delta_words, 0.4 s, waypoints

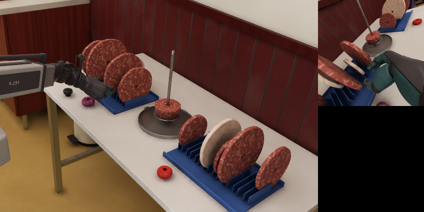R -166 785 1423, 33 52 79, 83 24 -50, 28, tips 15 26 122, 24 69 123, 6 69 123, -9 32 78, -18 32 70. Base. Camera 886, 4 52 86, 100 -7 0

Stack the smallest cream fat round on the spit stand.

R right 66 down 14 away 53 open 1t500500500m500500500r500500500l501500500 B500500500
